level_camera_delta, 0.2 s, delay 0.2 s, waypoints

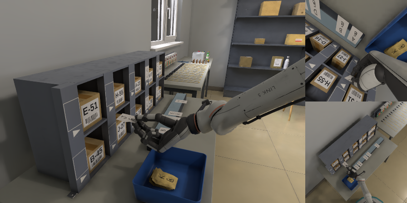R -46 314 605, -92 -21 34, -19 98 8, 1, tips 22 54 176, 33 76 177, 9 76 178, -14 58 91, -30 55 82. Base. Camera 485, 0 36 93, 100 -1 0

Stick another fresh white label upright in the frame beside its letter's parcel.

R486501502500500500499m500500500r500499502l500500501 B500501500
